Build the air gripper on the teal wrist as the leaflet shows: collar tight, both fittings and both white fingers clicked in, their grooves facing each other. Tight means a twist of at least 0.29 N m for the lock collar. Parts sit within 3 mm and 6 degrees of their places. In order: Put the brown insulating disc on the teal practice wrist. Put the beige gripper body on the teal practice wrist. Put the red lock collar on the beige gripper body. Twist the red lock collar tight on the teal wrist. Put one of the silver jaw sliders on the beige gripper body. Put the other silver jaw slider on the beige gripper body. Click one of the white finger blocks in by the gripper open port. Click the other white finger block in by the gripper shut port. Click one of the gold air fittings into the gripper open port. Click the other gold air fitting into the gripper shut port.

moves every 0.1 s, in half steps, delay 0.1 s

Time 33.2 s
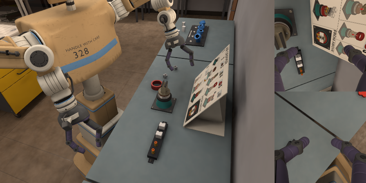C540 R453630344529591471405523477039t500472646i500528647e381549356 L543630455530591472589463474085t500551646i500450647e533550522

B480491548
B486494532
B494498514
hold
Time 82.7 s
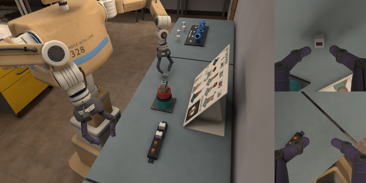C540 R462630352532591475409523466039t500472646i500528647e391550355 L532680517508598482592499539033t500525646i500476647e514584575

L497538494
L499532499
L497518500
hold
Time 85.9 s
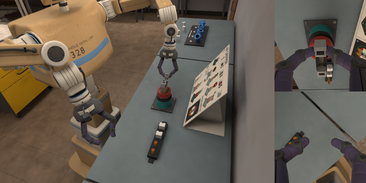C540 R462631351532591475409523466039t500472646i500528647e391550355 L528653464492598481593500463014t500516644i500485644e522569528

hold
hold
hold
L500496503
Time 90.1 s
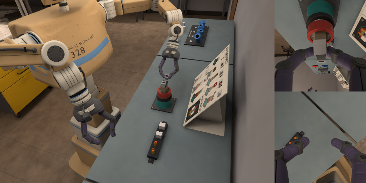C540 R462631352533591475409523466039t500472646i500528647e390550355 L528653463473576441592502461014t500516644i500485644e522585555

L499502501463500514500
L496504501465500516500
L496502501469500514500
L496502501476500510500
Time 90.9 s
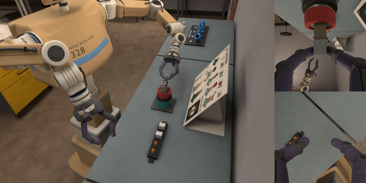C540 R462631352532591475409523466039t500472646i500528647e391550355 L528653463465547419592500460014t500516644i500485644e518596562

hold
L497496500
L494496497
hold
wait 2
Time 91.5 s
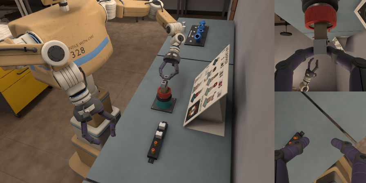C540 R462631352532591475409523466039t500472646i500528647e391550355 L527653462465547419592501460014t500516644i500485644e518596562

L499496499499498501500
L499496496
L499498496499498501500
hold
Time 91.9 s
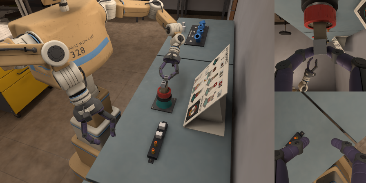C540 R462631352532591475409523466039t500472646i500528647e391550355 L527653461465546419592501461014t500516644i500485644e518596562

hold
hold
L496496501
hold
L494496500
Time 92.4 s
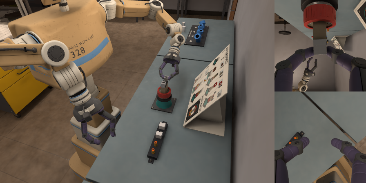C540 R462631352532591475409523466039t500472646i500528647e391550355 L527653461465546418592501461014t500516644i500485644e518596562

hold
L496496499
L496496496
hold
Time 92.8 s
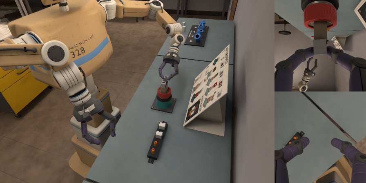C540 R462631352532591475409523466039t500472646i500528647e391550355 L527653461465546418592501461014t500516644i500485644e518596562

hold
hold
L496498496
L493498490
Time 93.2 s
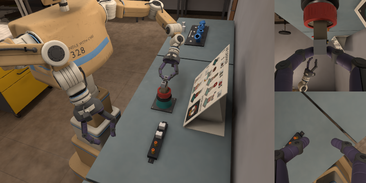C540 R462631352532591475409523466039t500472646i500528647e391550355 L527653461465546418592501461014t500516644i500485644e518596562

L490496484
L490496484
L490496484
L493496487
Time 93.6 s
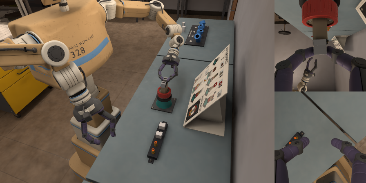C540 R462631352532591475409523466039t500472646i500528647e391550355 L525653457465546418592501461014t500516644i500486644e519597560

L494496492
hold
L496496499
hold
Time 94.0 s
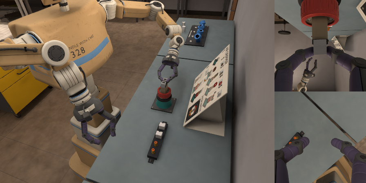C540 R462630352532591475409523466039t500472646i500528647e391550355 L525653456465546418592501461014t500516644i500485644e519597559

Lt500476488i500536478
L497496500t500492497i500514495
Lt500501500i500499500
L499496501t500503500i500497500
L499492501t500504500i500496500
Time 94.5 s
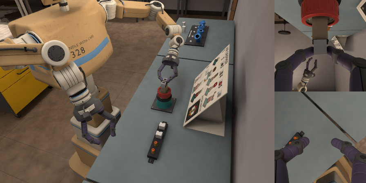C540 R462630352532591475409523466039t500472646i500528647e391550355 L525653456465546418592501461018t500518644i500484645e519597559

L500470506504500493500t500510501i500490501e503472506
L503448511509500483500i500490501
L513446524520500458500
L520456537534504432500i500497501
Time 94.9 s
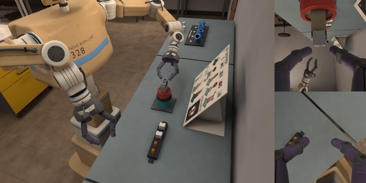C540 R462631352532591475409523466039t500472646i500528647e390550355 L525648457468550420592497461034t500526645i500476646e519592561

L523470542545508421500
L525482542552512419500t500500501
L525496540557516424500
L524510538561518431500
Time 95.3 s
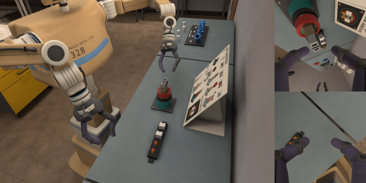C540 R462630352532591475409523466039t500472646i500528647e391550355 L532643467503582443577461449039t500528646i500472647e520574558

L518524530558518442500e511446393
L514532520551514455500i500499500
L506524511533508473500
hold
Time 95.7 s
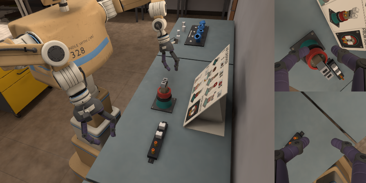C540 R462631351532591475409523466039t500472646i500528647e391550355 L537648473531591473554460426039t500528646i500472647e522567541

hold
hold
hold
hold
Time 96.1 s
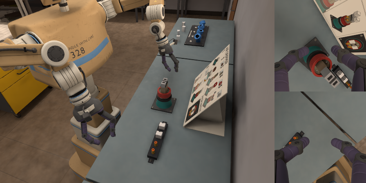C540 R462630352532591475409523466039t500472646i500528647e390550355 L537649473533591476553461425040t500528646i500472647e522567539

hold
hold
L500498503
hold
hold
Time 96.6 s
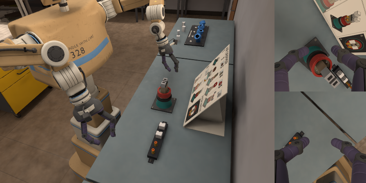C540 R462631351532591475409523466039t500472646i500528647e390550355 L537649473533591476553461425040t500528646i500472647e522567539

L497498503
B499501504
B498503514
B496506528
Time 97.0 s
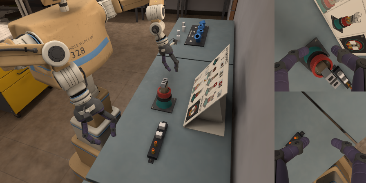C540 R463631352533591475409523465039t500472646i500528647e391550355 L537649475533591476554461425040t500528646i500472647e522567540

B495508542
B493511555
B491513564
B490515573
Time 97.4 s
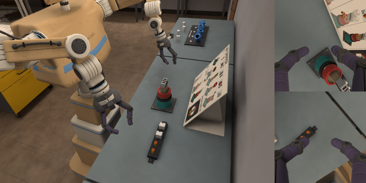C540 R482631367536591481416523451039t500472646i500528647e411550359 L536649500536591482565461435040t500528646i500472647e510567563

B489516577
B489516575
B490515573
B491513567
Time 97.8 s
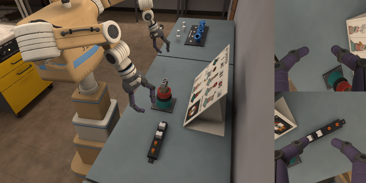C540 R504630394539591489428523434039t500472646i500528647e437550370 L528649535539591490577461450040t500528646i500472647e490567591

B492512558
B494510545
B496507531
B498503516
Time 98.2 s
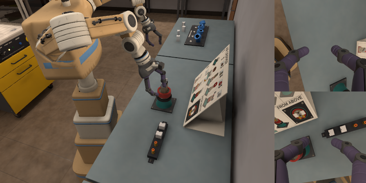C540 R515630412541591494437523425039t500472646i500528647e450550379 L520649555540591495583461461040t500528646i500472647e476567604

hold
hold
hold
hold
